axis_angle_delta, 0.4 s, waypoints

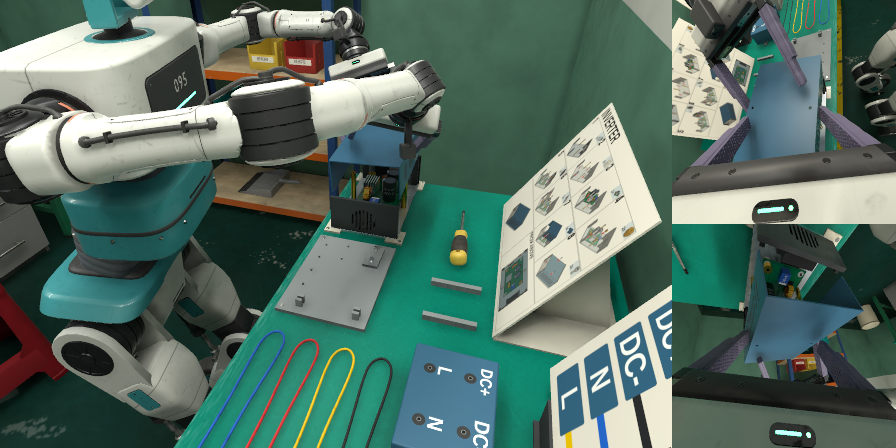R 477 193 184, -19 72 -67, -97 -5 23, 128. L 452 249 182, 26 -65 -71, -95 -3 -32, 128. Base. Camera 474 -690 579, -10 82 -57, 99 10 -3

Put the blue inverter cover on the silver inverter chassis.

right position: -1.2 0.5 -0.4; rotation: 0.24 0.65 0.72 3.1
left position: 0.5 0.1 0.0; rotation: -0.04 -0.41 0.91 2.3
base: 0.0 0.0 0.0
